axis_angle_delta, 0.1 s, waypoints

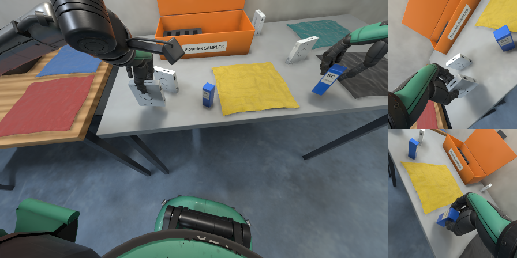R 579 -290 109, -1 0 -100, 65 76 -1, 25, tips 15 28 124, 20 68 125, 4 70 125, -12 64 122, -28 66 109. L 446 226 115, -3 26 -96, -100 -9 1, 16, tips 16 -34 124, 21 -64 125, 4 -64 124, -12 -63 122, -28 -62 109. Base. Head 12 44. Camera 191 17 359, 49 15 -86, 20 -98 -6

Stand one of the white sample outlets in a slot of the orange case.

right position: -0.5 0.4 2.9; rotation: 0.00 0.00 -1.00 4.0; gripper: 1.1; thumb: 0.1 1.4 -0.4; index: 0.0 -1.0 -0.2; middle: 0.0 -0.4 -0.1; ring: 0.0 0.0 0.0; little: 0.0 0.1 0.0
left position: 0.8 0.0 2.8; rotation: 0.00 0.00 -1.00 5.0; gripper: 0.1; thumb: 0.0 -1.3 -0.4; index: -0.1 0.8 -0.3; middle: 0.0 0.1 0.0; ring: 0.0 0.2 0.0; little: 0.0 -0.1 0.0
